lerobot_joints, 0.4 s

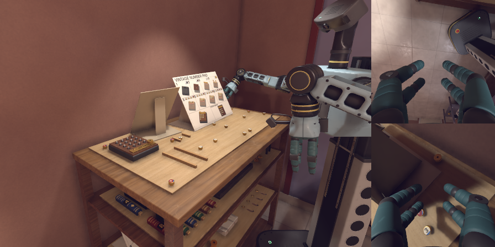R joints 131 114 -114 73 -72 77 -131, 370 -653 82, 63 25 -73, 10 -97 -24, 36, tips 19 -26 131, 19 26 131, -19 26 131, -19 -26 131. L joints 37 84 -20 131 -80 115 -77, 313 339 131, -13 9 -99, -54 -84 0, 30, tips 18 23 131, 19 -23 131, -19 -23 131, -19 23 131. Torso joints 675. Base. Camera 625 843 418, 0 -95 -33, -100 0 0
{"right_j1.pos": 131.4, "right_j2.pos": 114.1, "right_j3.pos": -114.1, "right_j4.pos": 73.2, "right_j5.pos": -72.1, "right_j6.pos": 77.3, "right_j7.pos": -130.9, "right_grip.pos": 32, "right_thumb_x.pos": 18.6, "right_thumb_y.pos": -26.2, "right_thumb_z.pos": 130.9, "right_index_x.pos": 18.6, "right_index_y.pos": 26.2, "right_index_z.pos": 131.1, "right_middle_x.pos": -18.6, "right_middle_y.pos": 26.2, "right_middle_z.pos": 131.1, "right_ring_x.pos": -18.6, "right_ring_y.pos": -26.2, "right_ring_z.pos": 131.1, "left_j1.pos": 37.4, "left_j2.pos": 83.7, "left_j3.pos": -19.9, "left_j4.pos": 130.9, "left_j5.pos": -80.1, "left_j6.pos": 115.2, "left_j7.pos": -76.7, "left_grip.pos": 27, "left_thumb_x.pos": 18.3, "left_thumb_y.pos": 23.4, "left_thumb_z.pos": 130.9, "left_index_x.pos": 18.6, "left_index_y.pos": -23.0, "left_index_z.pos": 130.9, "left_middle_x.pos": -18.6, "left_middle_y.pos": -22.9, "left_middle_z.pos": 131.1, "left_ring_x.pos": -18.6, "left_ring_y.pos": 23.1, "left_ring_z.pos": 131.0, "t1.pos": 675.2, "forward.pos": 0.0, "left.pos": 0.0, "turn_left.pos": 0.0}

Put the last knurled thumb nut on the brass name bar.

{"right_j1.pos": 140.1, "right_j2.pos": 110.0, "right_j3.pos": -128.5, "right_j4.pos": 69.1, "right_j5.pos": -63.9, "right_j6.pos": 61.8, "right_j7.pos": -150.2, "right_grip.pos": 32, "right_thumb_x.pos": 18.6, "right_thumb_y.pos": -26.1, "right_thumb_z.pos": 130.7, "right_index_x.pos": 18.6, "right_index_y.pos": 26.3, "right_index_z.pos": 131.1, "right_middle_x.pos": -18.6, "right_middle_y.pos": 26.3, "right_middle_z.pos": 131.1, "right_ring_x.pos": -18.6, "right_ring_y.pos": -26.3, "right_ring_z.pos": 131.1, "left_j1.pos": 37.4, "left_j2.pos": 83.8, "left_j3.pos": -19.8, "left_j4.pos": 131.0, "left_j5.pos": -80.0, "left_j6.pos": 115.2, "left_j7.pos": -76.7, "left_grip.pos": 27, "left_thumb_x.pos": 18.2, "left_thumb_y.pos": 23.3, "left_thumb_z.pos": 130.9, "left_index_x.pos": 18.6, "left_index_y.pos": -22.9, "left_index_z.pos": 131.0, "left_middle_x.pos": -18.6, "left_middle_y.pos": -22.2, "left_middle_z.pos": 130.9, "left_ring_x.pos": -18.6, "left_ring_y.pos": 23.4, "left_ring_z.pos": 131.0, "t1.pos": 675.2, "forward.pos": 0.0, "left.pos": 0.0, "turn_left.pos": 0.0}
